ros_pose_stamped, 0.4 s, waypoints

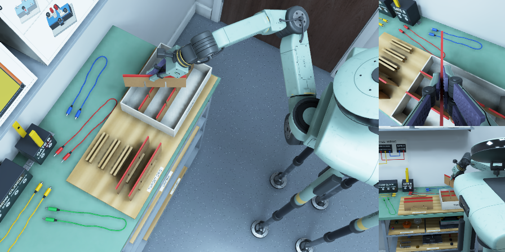R 756 61 212, 57 27 -78, 41 -91 -2, 3. Base. Camera 414 674 1489, 11 -36 -93, -91 -41 5
pose: {position: {x: 0.7560, y: 0.0610, z: 0.2117}, orientation: {x: -0.921, y: -0.197, z: -0.326, w: 0.078}}
gripper: {position: 0.0032}
base: {forward: 0.0000, left: 0.0000, turn_left: 0.000}

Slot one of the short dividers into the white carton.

pose: {position: {x: 0.7326, y: -0.0592, z: 0.1940}, orientation: {x: -0.945, y: 0.018, z: -0.326, w: -0.005}}
gripper: {position: 0.0000}
base: {forward: 0.0000, left: 0.0002, turn_left: 0.000}
